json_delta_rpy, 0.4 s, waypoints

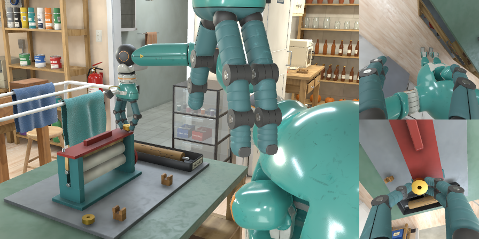R 285 -695 1054, 1 0 -100, 50 -86 1, 23, tips 0 -21 144, 12 18 146, -12 19 146. L 316 195 1325, 0 0 -100, 0 -100 0, 126, tips 0 75 145, 12 -74 147, -12 -74 147. Base. Camera 449 521 1416, -26 -93 -27, -96 27 1

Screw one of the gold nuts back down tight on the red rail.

{"right": {"position": {"x": 0.6, "y": 0.6, "z": -0.9}, "rotation": {"roll": 0.7, "pitch": 0.3, "yaw": -51.3}, "grip": 0.06, "thumb": {"thumb_x": 0.0, "thumb_y": 31.0, "thumb_z": -16.0}, "index": {"index_x": 0.0, "index_y": -25.8, "index_z": -11.7}, "middle": {"middle_x": 0.0, "middle_y": -26.0, "middle_z": -11.8}}, "left": {"position": {"x": 0.2, "y": -0.1, "z": 0.1}}, "base": {"forward": 0.3, "left": 0.4, "turn_left": 0.0}}
